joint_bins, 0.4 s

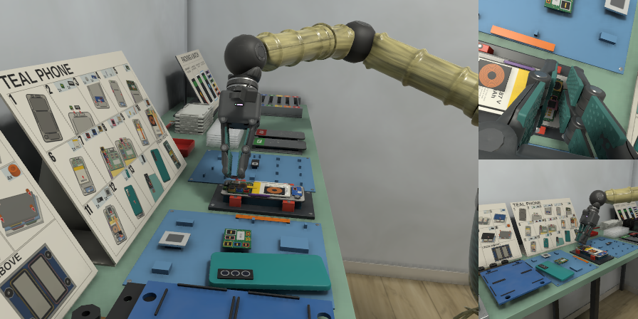R joints 109 17 83 99 -55 -60 -37, 632 234 71, -18 48 -86, 93 36 0, 14. Torso joints 442. Camera 309 859 338, 42 -84 -34, -89 -46 4

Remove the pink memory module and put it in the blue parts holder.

123 147 127 131 127 120 113 20 128
